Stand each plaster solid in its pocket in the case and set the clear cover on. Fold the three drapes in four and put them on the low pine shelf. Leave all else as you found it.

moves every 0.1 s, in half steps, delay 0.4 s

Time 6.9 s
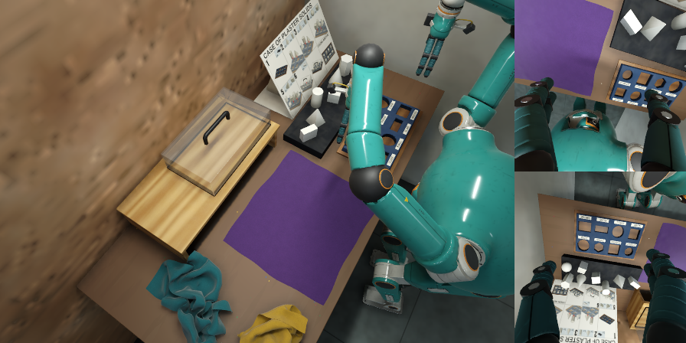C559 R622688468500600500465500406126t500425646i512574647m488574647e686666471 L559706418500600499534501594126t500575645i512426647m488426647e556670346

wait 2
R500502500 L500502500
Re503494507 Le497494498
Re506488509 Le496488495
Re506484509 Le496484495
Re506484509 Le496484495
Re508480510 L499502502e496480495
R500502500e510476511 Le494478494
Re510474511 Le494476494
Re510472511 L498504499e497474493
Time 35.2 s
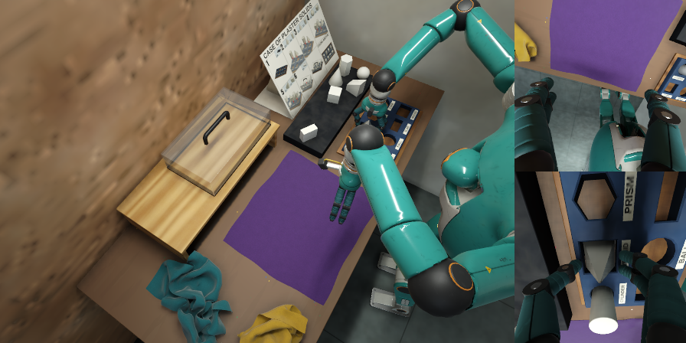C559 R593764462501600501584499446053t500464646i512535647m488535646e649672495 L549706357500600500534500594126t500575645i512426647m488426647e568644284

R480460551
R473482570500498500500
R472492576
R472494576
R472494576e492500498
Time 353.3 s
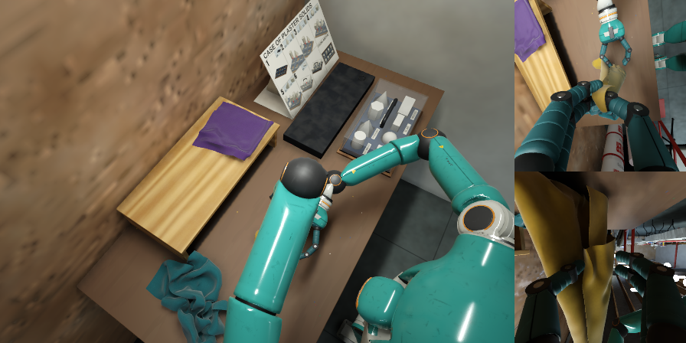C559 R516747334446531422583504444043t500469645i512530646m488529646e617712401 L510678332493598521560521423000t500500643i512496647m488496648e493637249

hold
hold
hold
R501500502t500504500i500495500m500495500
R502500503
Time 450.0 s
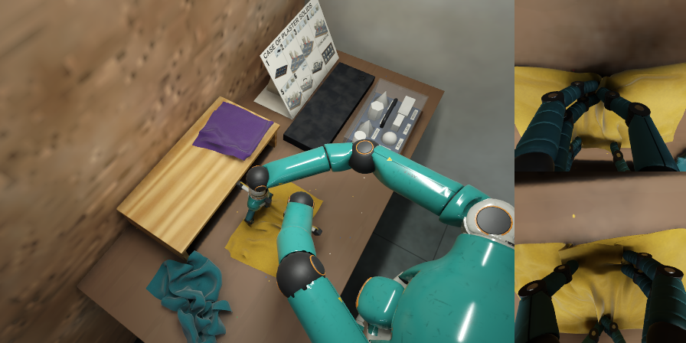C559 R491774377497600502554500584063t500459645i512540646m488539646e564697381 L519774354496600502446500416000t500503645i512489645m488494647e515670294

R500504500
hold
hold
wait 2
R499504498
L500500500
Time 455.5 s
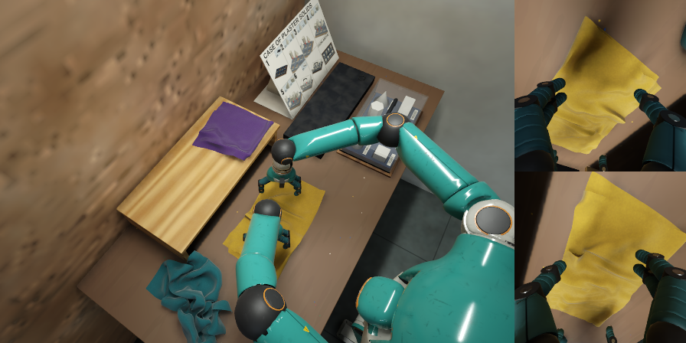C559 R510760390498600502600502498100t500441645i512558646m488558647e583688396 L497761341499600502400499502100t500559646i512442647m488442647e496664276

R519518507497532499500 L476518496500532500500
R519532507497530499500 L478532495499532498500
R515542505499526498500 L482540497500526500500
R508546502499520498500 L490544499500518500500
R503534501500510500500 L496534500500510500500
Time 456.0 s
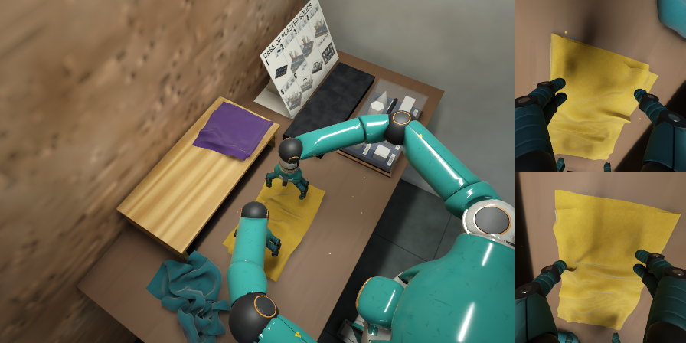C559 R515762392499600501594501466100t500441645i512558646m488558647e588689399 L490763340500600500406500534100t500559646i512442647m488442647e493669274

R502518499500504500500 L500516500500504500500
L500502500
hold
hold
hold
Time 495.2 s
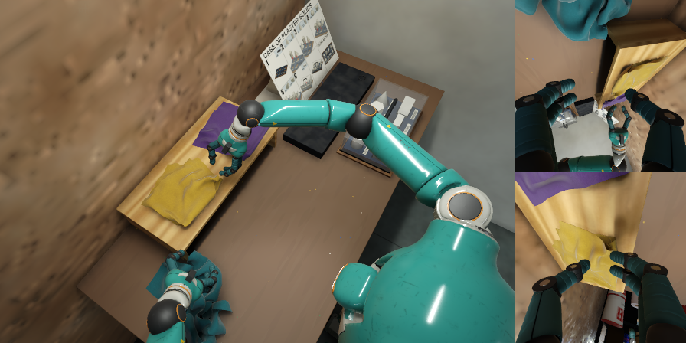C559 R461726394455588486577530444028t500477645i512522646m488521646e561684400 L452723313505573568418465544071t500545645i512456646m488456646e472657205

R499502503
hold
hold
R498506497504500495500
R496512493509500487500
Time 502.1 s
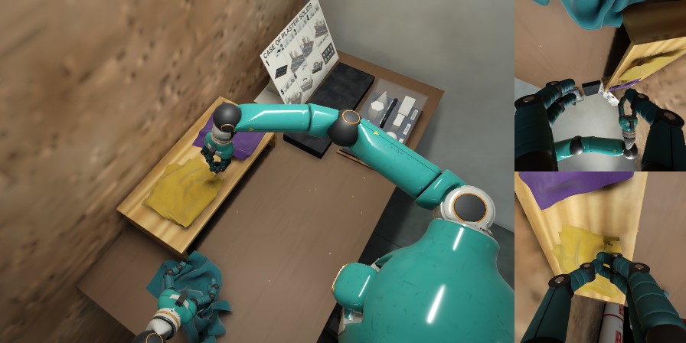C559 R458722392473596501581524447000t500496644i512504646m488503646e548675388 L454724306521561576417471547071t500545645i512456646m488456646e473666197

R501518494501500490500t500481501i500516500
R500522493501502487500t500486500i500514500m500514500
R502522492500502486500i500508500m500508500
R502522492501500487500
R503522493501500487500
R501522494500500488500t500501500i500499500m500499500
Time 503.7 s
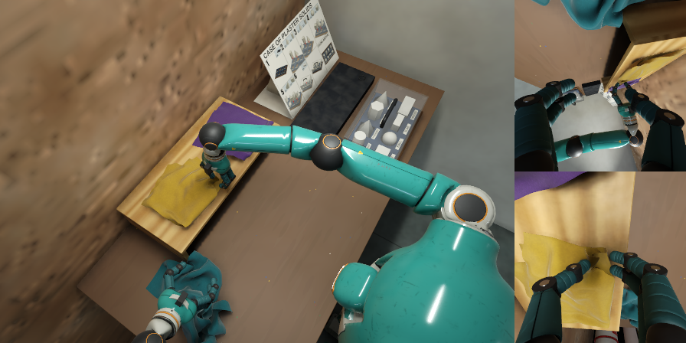C559 R460738388494600503584507447027t500477645i512522646m488522647e537681373 L454724306521561576417471547071t500545645i512456646m488456646e473666197

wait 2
R498502501
R498504501
R499506498
R500506500
R501504502
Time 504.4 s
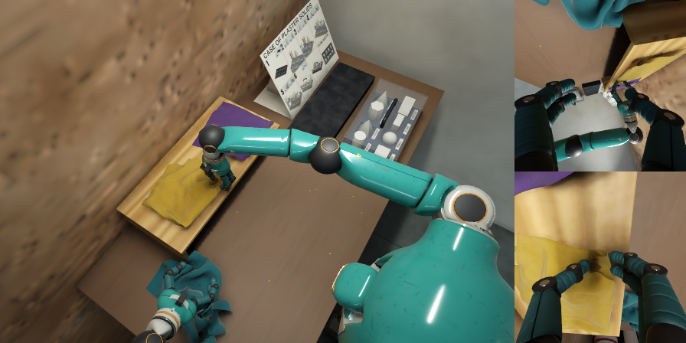C559 R460740389495600503584506447028t500477645i512522646m488522647e536682372 L454724306521561576417471547071t500545645i512456646m488456646e473666197

R501504502
R500506500
hold
hold
Rt500501500i500498500m500497500
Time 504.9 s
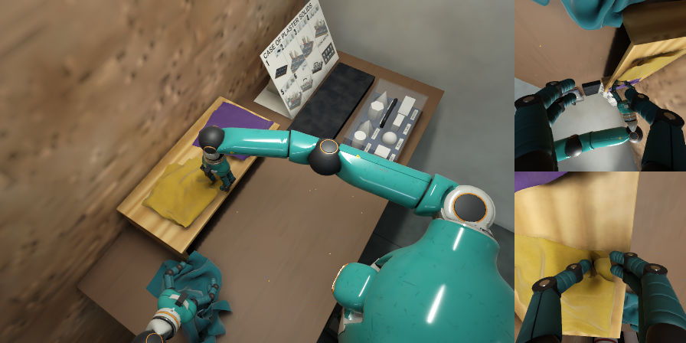C559 R460742389495600503584506447028t500477645i512522646m488522647e536683371 L454724306521561576417471547071t500545645i512456646m488456646e473666197

R498504501t500504500i500496500m500495500
hold
Rt500504500i500496500m500495500
Rt500504500i500496500m500495500
Rt500504500i500496500m500495500
Rt500504500i500496500m500495500
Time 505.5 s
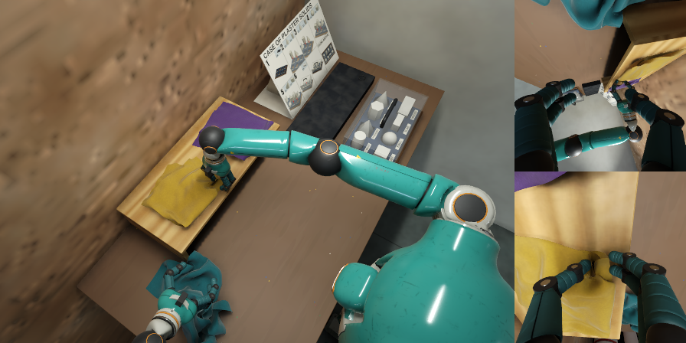C559 R460742389495600503584506447023t500479645i512519646m488520647e536683371 L454724306521561576417471547071t500545645i512456646m488456646e473667197

R500506500t500504500i500496500m500495500
Rt500504500i500496500m500495500
R500504500t500504500i500495500m500495500
Rt500505500i500495500m500494500
Rt500500499i500494500m500494500
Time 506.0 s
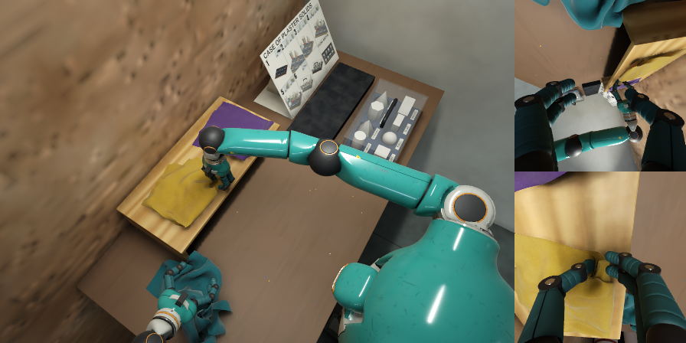C559 R460742389495600503584506447013t500484645i512514646m488515647e535683371 L454724306521561576417471547071t500545645i512456646m488456646e473667197

R500506500t500500499i500494499m500493499
Ri500493499m500492499
Ri500493499m500493499
R498504501t500501500m500493499
Ri500494500
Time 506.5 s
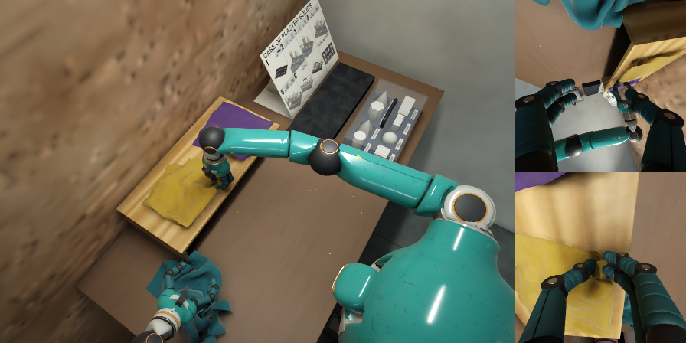C559 R460742389495600503584506447008t500485646i512511647m488509648e536683371 L454724306521561576417471547071t500545645i512456646m488456646e473667197

Rt500503499i500497499m500496498
Rt500513495i500490495m500489495
Rt500523490i500483491m500482491
Rt500526487i500481489m500480489
hold
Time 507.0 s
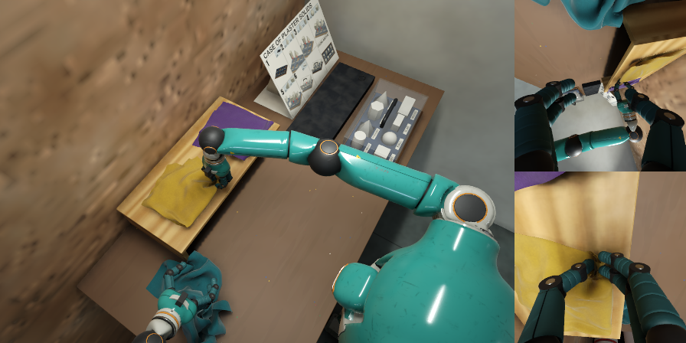C559 R460742388495600503584506447004t500483646i512505648m488504648e536683371 L454724306521561576417471547071t500545645i512456646m488456646e473667197

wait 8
R502494499501500502500
R504486500500500504500
R506476498500500507500
R508466497499500510500
R508460495499500510500
R508462495499500510500
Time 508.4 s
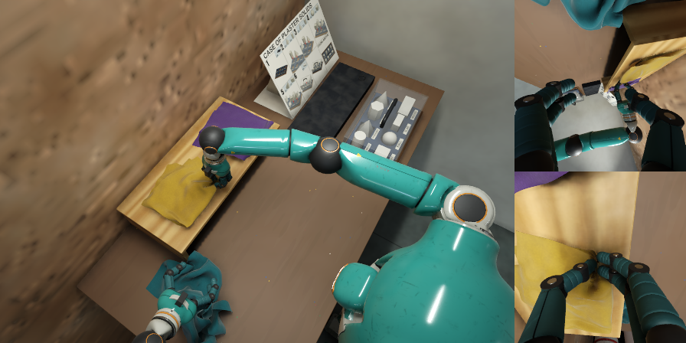C559 R460741389493600504584508447000t500487645i512502646m488502647e536682372 L454724306521561576417471547071t500545645i512456646m488456646e473667197

R507460496499500510500
R506460498499500510500m500481489
R506462498499498510500i500488493
R508464497499498510500m500480489
R505470497501500509500
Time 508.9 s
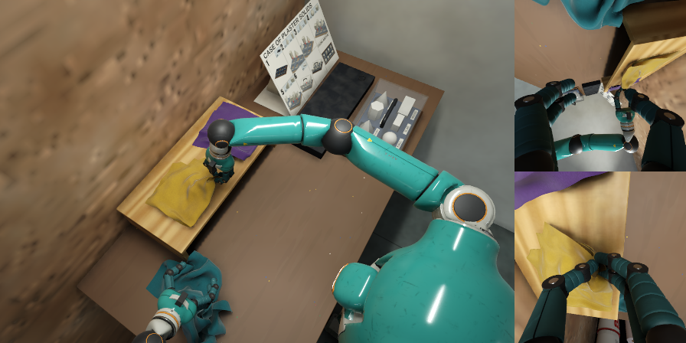C559 R461731388484599504583515447000t500490644i512498644m488501646e544679384 L454724306521561576417471547071t500545645i512456646m488456646e473666197

R503478498
R502488499499500503500
hold
hold
R500502500
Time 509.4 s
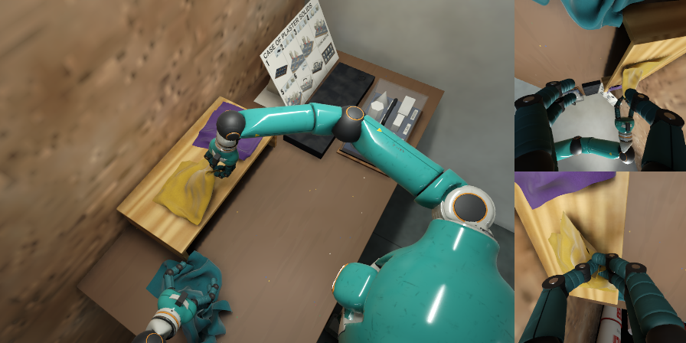C559 R463722387475597504582523447000t500490644i512497643m488501646e550674390 L454724306521561576417471547071t500545645i512456646m488456646e473666197

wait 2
R500486496501500502500
R497468492502500506500
R497448488502500511500
R498436485501500513500
R496430483502500515500
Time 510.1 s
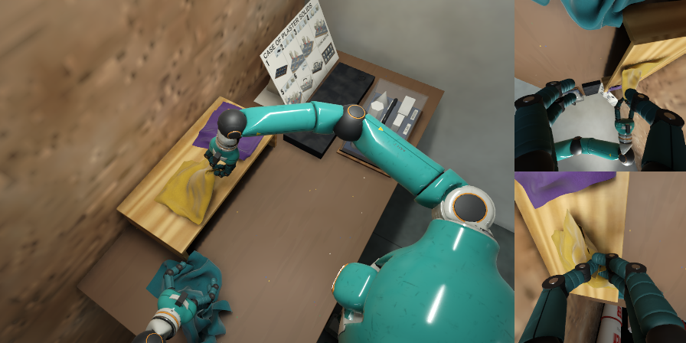C559 R463721387474597504582524447000t500490644i512497643m488501646e551674391 L454724306521561576417471547071t500545645i512456646m488456646e473666197

R495430482502500515500
R495432482503500512500
R495430482503500512500
R495430482501500513500
R496430483502500515500
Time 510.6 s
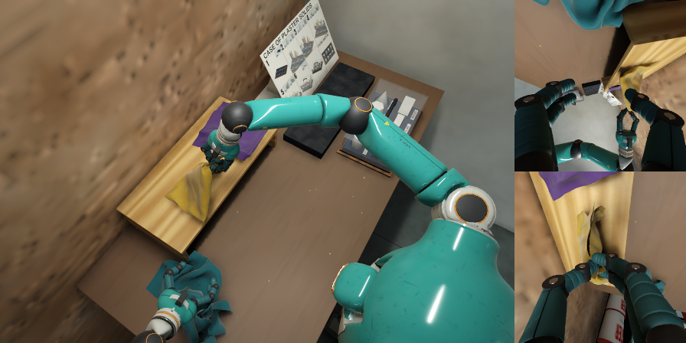C559 R462706383465593506579533448000t500490644i512497643m488501646e554668392 L454724306521561576417471547071t500545645i512456646m488456646e473666197

R501432483502500515500
R505430482501500513500
R513430483500500512500
R519434481498500508500
R524436482498498508500
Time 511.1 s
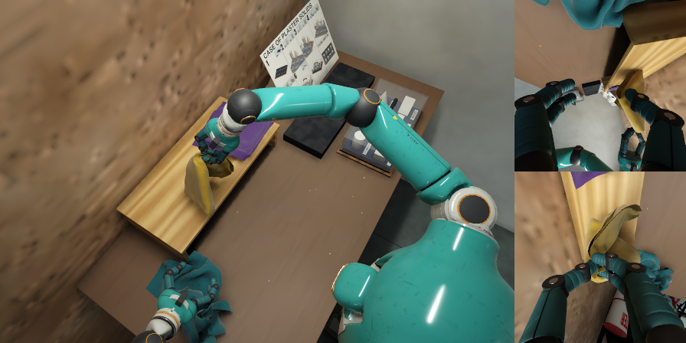C559 R460687379453588509574544449000t500490644i512496643m488501646e556660392 L454724306521561576417471547071t500545645i512456646m488456646e473666197

R527436483497498507500
R530436483497500507500
R530438481497500507500
R533438481499498506500
R534440483499498506500
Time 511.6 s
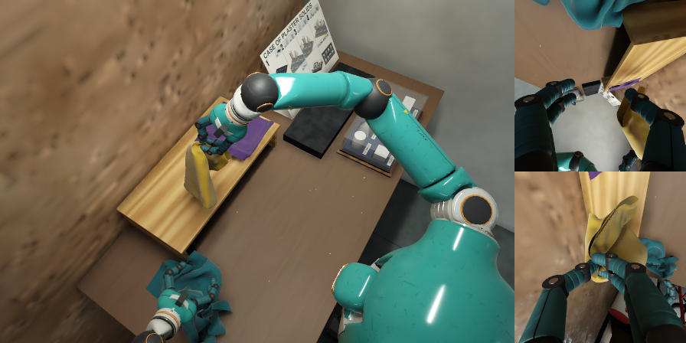C559 R464668374444582508569552449000t500490644i512496643m488501646e559652392 L454724306521561576417471547071t500545645i512456646m488456646e473666197

R542448480495498503500
R551456480493498500500i500489494
R558468480491498494500
R560478479489496490500
R550486482492496491500
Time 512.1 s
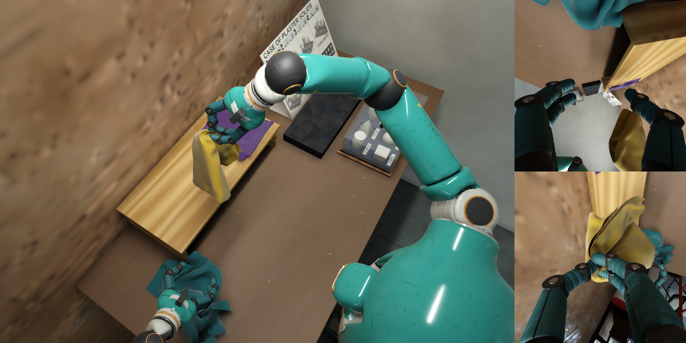C559 R472650368439579506566555449000t500490644i512496643m488501646e565645392 L454724306521561576417471547071t500545645i512456646m488456646e473666197

R536490489494498494500
R520496494497500495500
hold
hold
hold
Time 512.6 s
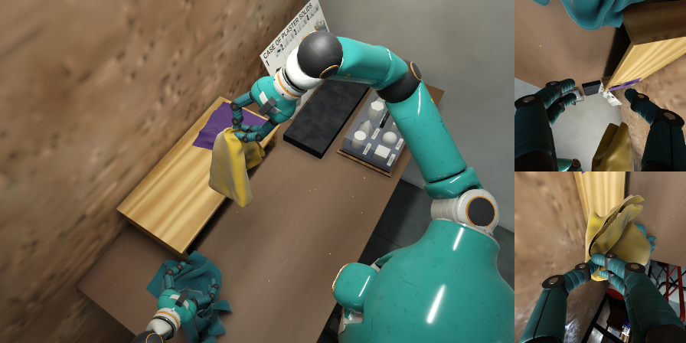C559 R487642363442582498569548446000t500490644i512495643m488501646e571641394 L454724306521561576417471547071t500545645i512456646m488456646e473666197

hold
hold
hold
hold
B496500500
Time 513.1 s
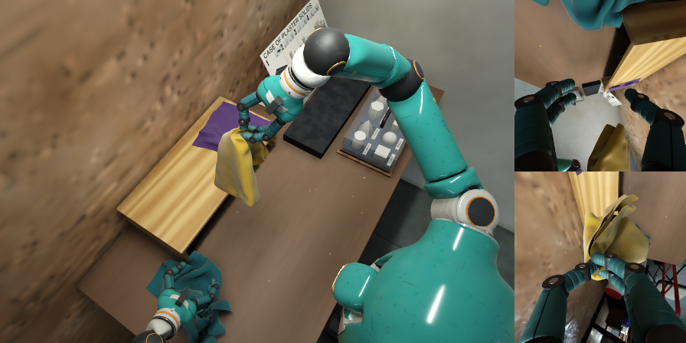C559 R490642362444583497571546446000t500490644i512495643m488501646e572640394 L454724306521561576417471547071t500545645i512456646m488456646e473666197

B483499501
B469499501
B463498501
B469498501
B483499501
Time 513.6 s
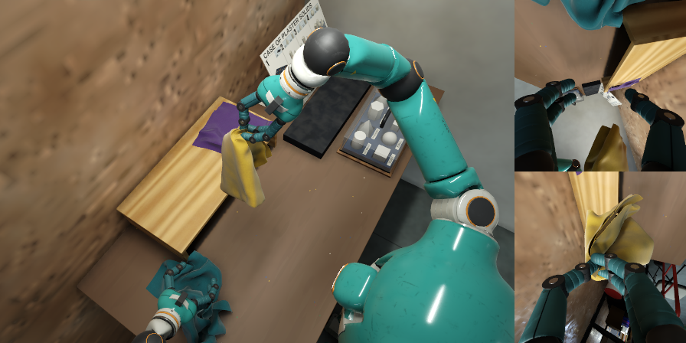C559 R490642362444583497571546446000t500490644i512495643m488501646e572640393 L454724306521561576417471547071t500545645i512456646m488456646e473666197

hold
hold
hold
hold
hold
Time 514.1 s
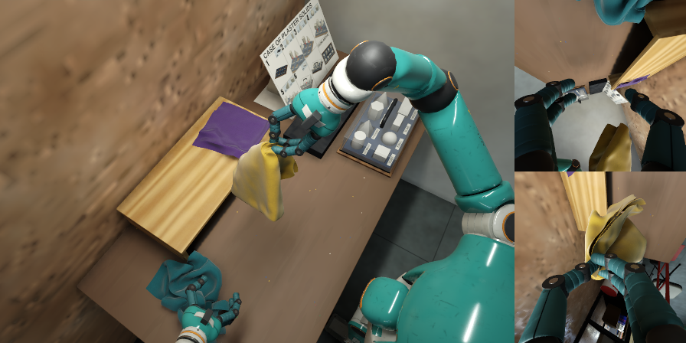C559 R505640353443582497570547446000t500490644i512495643m488501646e585640386 L469723297521561576417470546071t500545645i512456646m488456646e487666189

hold
hold
hold
hold
hold
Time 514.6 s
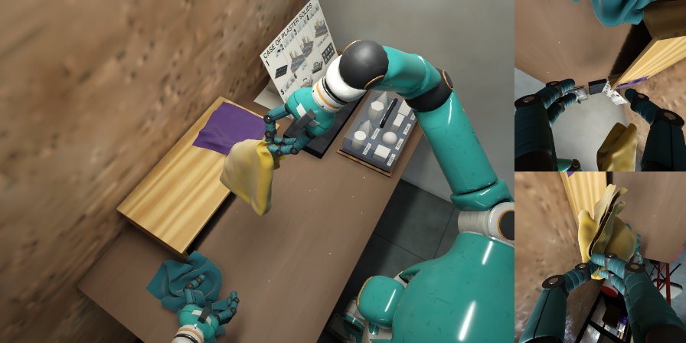C559 R503641354444583497571546446000t500490644i512495643m488501646e584640386 L467724298521561576417471547071t500545645i512456646m488456646e487666189

hold
R498502501
hold
hold
hold
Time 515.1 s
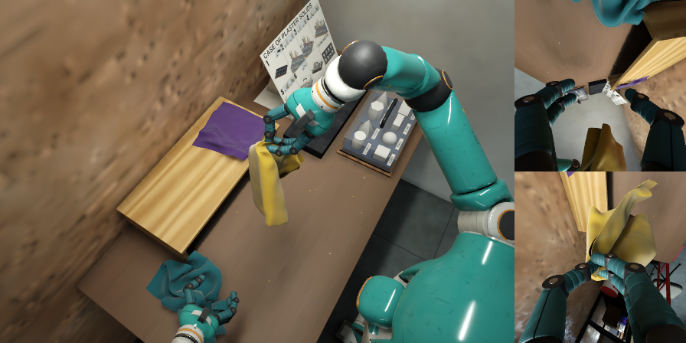C559 R503641354444583497571546446000t500490644i512495643m488501646e584640386 L467724298521561576417471547071t500545645i512456646m488456646e487666189

hold
hold
hold
hold
hold
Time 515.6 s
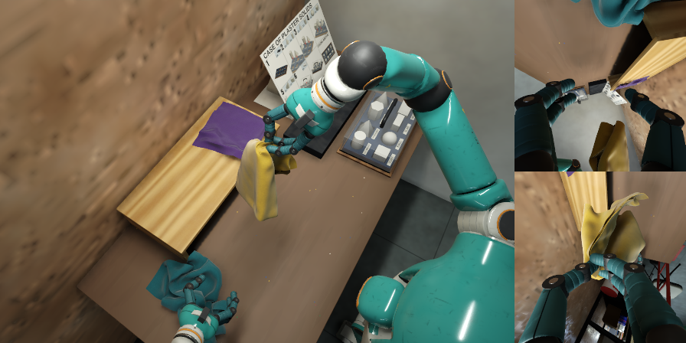C559 R503642354444583497571546446000t500490644i512494642m488501646e584640386 L467724298521561576416471547071t500545645i512456646m488456646e487666189

hold
hold
hold
hold
hold
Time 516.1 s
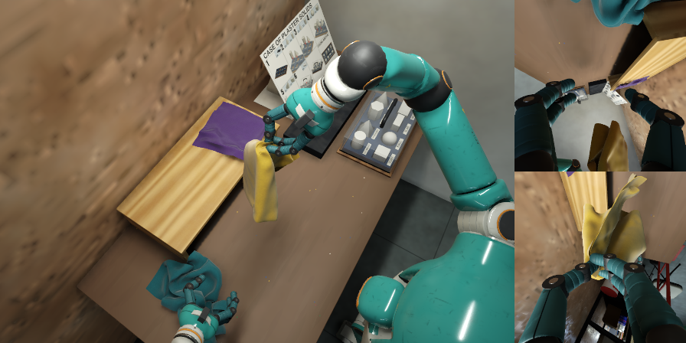C559 R503642354444583497571546446000t500490644i512494642m488501646e584640386 L467724298521561576416471547071t500545645i512456646m488456646e487666189

hold
hold
hold
hold
hold
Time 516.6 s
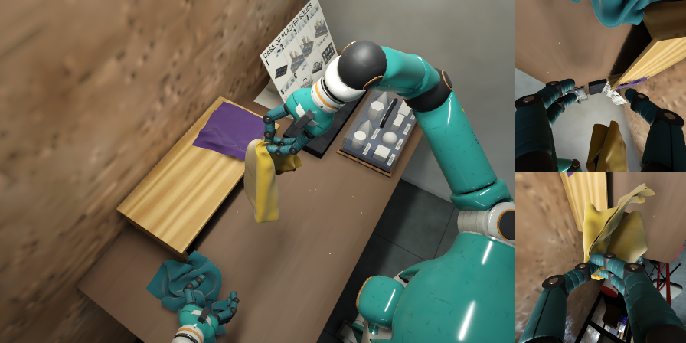C559 R503642354444583497571546446000t500490644i512494642m488501646e584640386 L467724298521561576416471547071t500545645i512456646m488456646e487666189

hold
hold
hold
hold
hold
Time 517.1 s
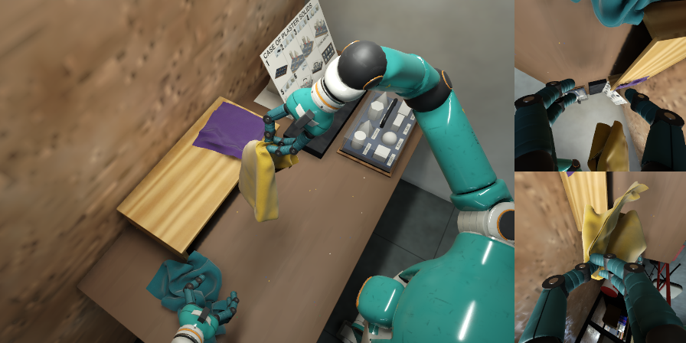C559 R503642354444583497571546446000t500490644i512494642m488501646e584640386 L467724298521561576416471547071t500545645i512456646m488456646e487666189

hold
hold
hold
hold
hold
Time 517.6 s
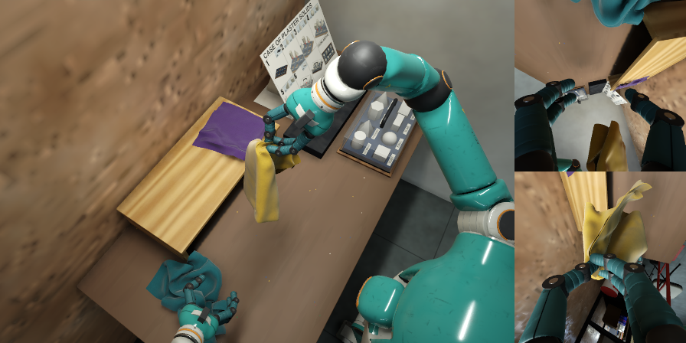C559 R503642354444583497571546446000t500490644i512494642m488501646e584640386 L467724298521561576416471547071t500545645i512456646m488456646e487666189

hold
hold
hold
hold
hold
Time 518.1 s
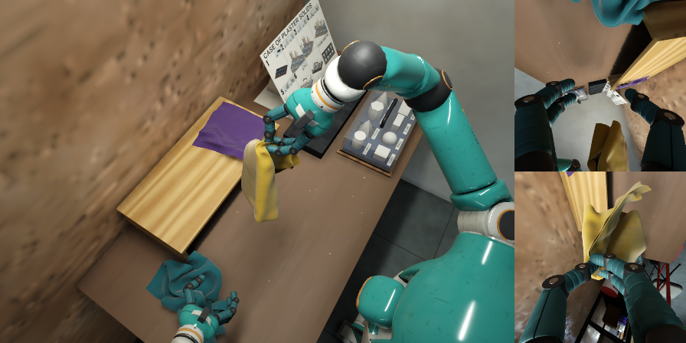C559 R503642354444583497571546446000t500490644i512494642m488501646e584640386 L467724298521561576416471547071t500545645i512456646m488456646e487666189

hold
hold
hold
hold
hold
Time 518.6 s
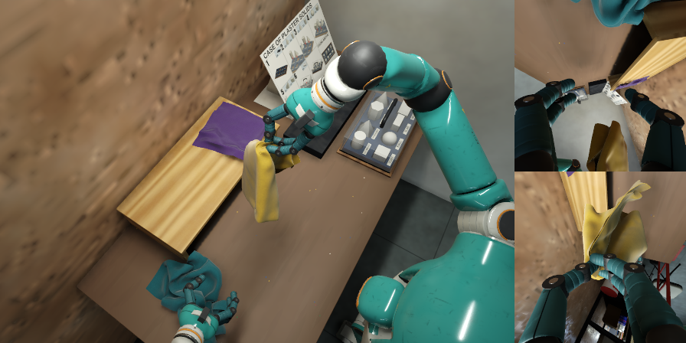C559 R503642354444583497571546446000t500490644i512494642m488501646e584640386 L467724298521561576416471547071t500545645i512456646m488456646e487666189

hold
hold
R500512500
R499524498501500497500
R501538497501500494500
R500548496501500494500
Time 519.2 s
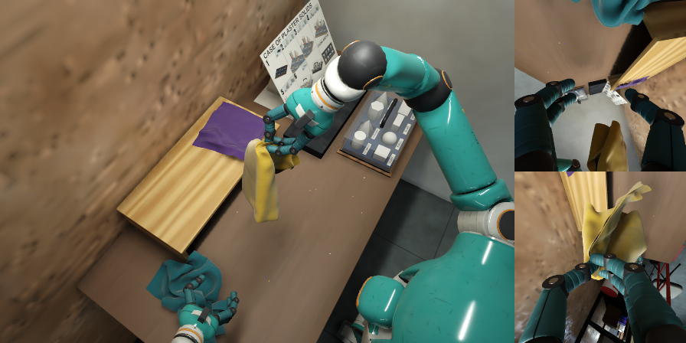C559 R503642354444583497571546446000t500490644i512494642m488501646e584640386 L467724298521561576416471547071t500545645i512456646m488456646e487666189

R500554496501500494500
R500554496500500493500
R500552496500500493500
R498552494501500494500
R500552496501500494500
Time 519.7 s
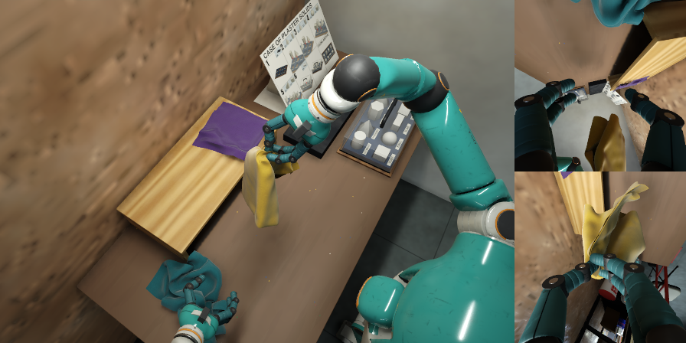C559 R503650353446584497572544446000t500490644i512494642m488501646e584644388 L467724298521561576416471547071t500545645i512456646m488456646e487666189

R500552496501500494500
R500554496501500494500
R500552496501500494500
R500542496501502494500
R500528496500500496500
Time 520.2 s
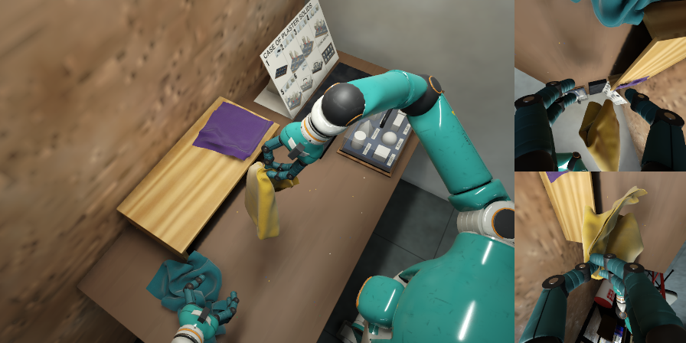C559 R502663352451587498574541447000t500490644i512494642m488501646e584649391 L467724298521561576416471547071t500545645i512456646m488456646e487666189

R499514498
hold
R500500500
hold
L500502500
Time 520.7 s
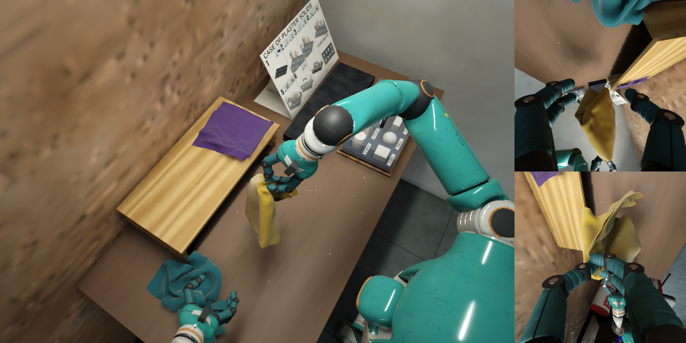C559 R502677351456590500576537447000t500490644i512494642m488501646e583654392 L467724298521561576416471547071t500545645i512456646m488456646e487666189

hold
hold
hold
hold
hold
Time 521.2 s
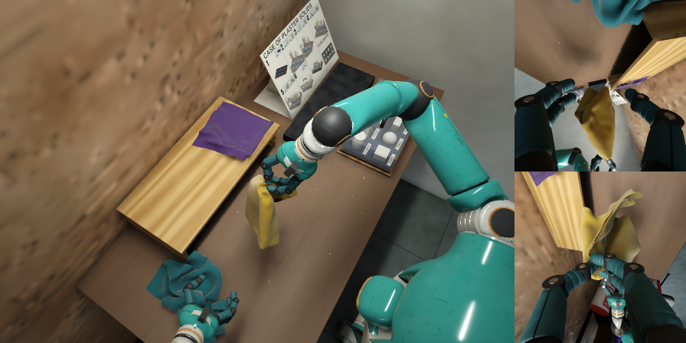C559 R502677351456590499576537447000t500490644i512494642m488501646e583655392 L467724298521561576416471547071t500545645i512456646m488456646e487667189

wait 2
R500500500503494501500 Lt500497500i500503500m500503500
R501500502506488498500 L503500501502500499500t500495500i500505500m500505500
R501500502510480496500 L506500501501500497500t500495500i500505500m500505500
R501500502511472495500 L506502501501500497500i500503500m500503500
R499500503512470497500 L508502502502502496500t500490499i500507500m500507500
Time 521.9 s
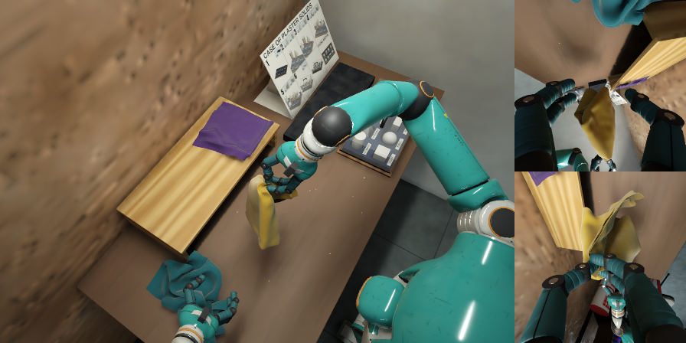C559 R502677351456590499576537447000t500490644i512494642m488501646e583655392 L467724298521561576416471547071t500545645i512456646m488456646e487667189

R500500504512470497500 L508502502502502496500t500497500i500502500m500502500
R501500502512470497500 L507500503502500496500t500501500m500499500
R501500502511470495500 L507500503i500498500m500498500
R499500503511470495500 L507502500502502496500
R500498504512470497500 L507502500
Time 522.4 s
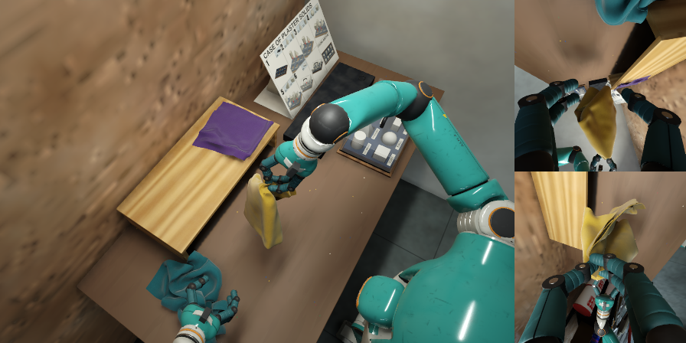C559 R502677351459591498586539467000t500490644i512493642m488501646e582655392 L468725299523560577416472547059t500538645i512462646m488462646e486667189

R499498503512470497500 L506502501502500496500
R501500502512470497500 L506502501
R501500502512470497500 L507502500502500496500
R499500503512470497500 L508502502
R499500503511470495500 L507502503501502497500
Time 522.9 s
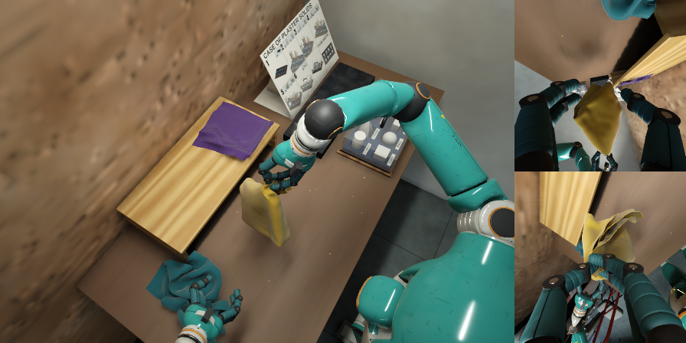C559 R503677352463593497593537498000t500490644i512492642m488501646e580655391 L470725299525558578416474547059t500539645i512462646m488462646e486668189

R502500503511472495500 L506502501502502496500
R502500503512470497500 L506502501
R501500502512470497500 L507502500503500498500
R501498502511470498500 L507500500502500496500
R501500502511470498500 L504502500502500496500
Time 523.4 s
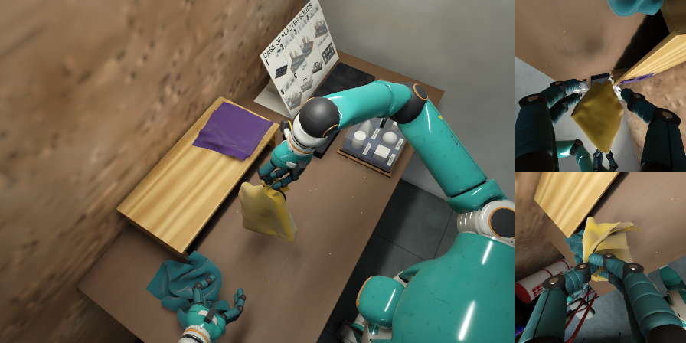C559 R503677353467595497590532529000t500490644i512492642m488501646e579655390 L472725300527556578415476547059t500539645i512462646m488462646e486669189

R501500502509468499500 L503502501502502496500
R499500503509468499500 L503502501502502496500
R500500504509470499500 L506500501502500496500
R501500502508470497500 L507502500502500496500
R501500502508468497500 L504502500502500496500
